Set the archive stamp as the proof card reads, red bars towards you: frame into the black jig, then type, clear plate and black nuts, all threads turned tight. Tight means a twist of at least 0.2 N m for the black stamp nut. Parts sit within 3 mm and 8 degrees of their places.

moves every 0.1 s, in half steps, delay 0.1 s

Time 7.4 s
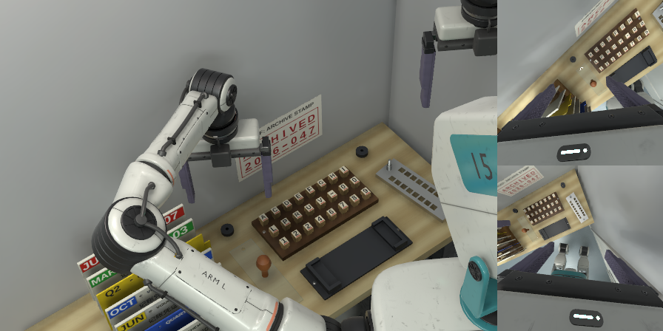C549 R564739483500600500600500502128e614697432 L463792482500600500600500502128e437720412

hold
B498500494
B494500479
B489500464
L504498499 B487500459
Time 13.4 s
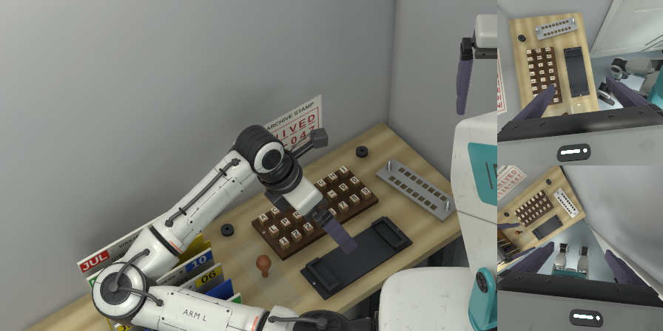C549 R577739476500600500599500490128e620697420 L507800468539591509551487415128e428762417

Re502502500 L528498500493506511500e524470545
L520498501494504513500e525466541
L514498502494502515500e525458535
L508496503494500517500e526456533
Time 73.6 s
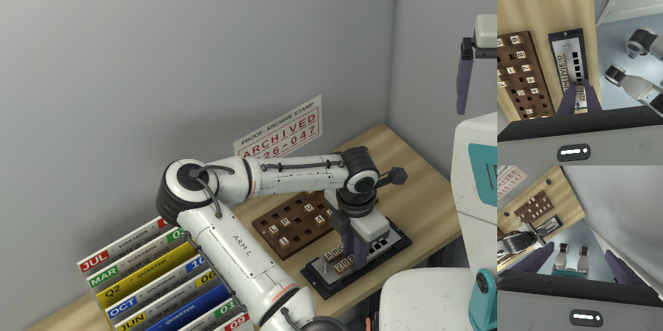C549 R577739476500600500599500490128e620698420 L519832470500600500555500416020e452741445

hold
L500474500
L499450504500500500506
L492460531e499484494
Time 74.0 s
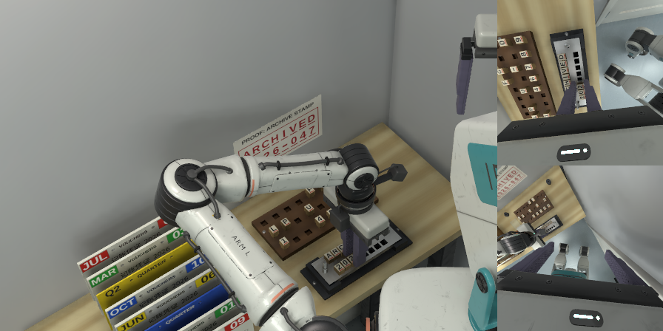C549 R577739476500600500599500490128e620698420 L519829470500600500555500416020e452740444

L484484561500498500500e506494503
L480496579e509506511
L477502584500500500500e516508516
L477512584
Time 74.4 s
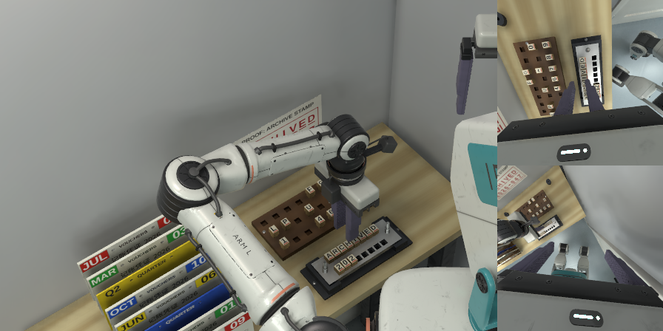C549 R577739476500600500599500490128e620698420 L516824482500600499555499417026e453739445

L479520575
L487518552
L494516531
L498524514
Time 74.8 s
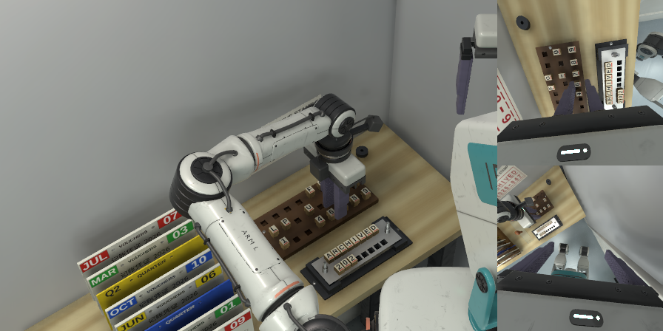C549 R577739476500600500599500490128e620698420 L512827497500600499555499417026e457742449

L499534504502500500474
L498524500
L500508500
hold
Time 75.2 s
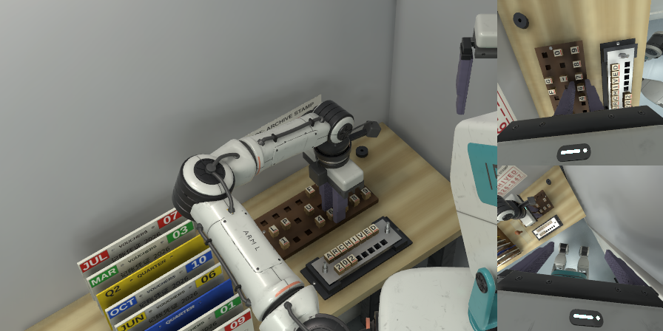C549 R577739476500600500599500490128e620698420 L511833499500600500555500417020e458745450

hold
hold
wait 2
L500470498e499484496
L501442494e497470490
